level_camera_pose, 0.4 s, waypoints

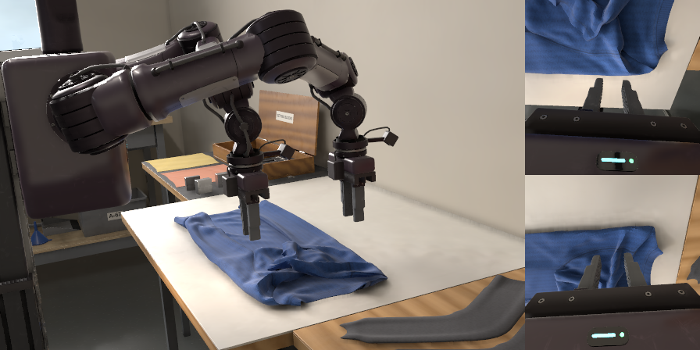R 157 365 1183, 0 100 0, 34 0 -94, 34. L -49 364 1110, 0 100 0, 34 0 -94, 28. Base. Camera 1307, -2 22 97, 100 8 0
R539591546500600500534500406034 L488591527500600500534500406028 B500500500

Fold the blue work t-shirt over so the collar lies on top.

L488591528500600500534500406028 B501454510
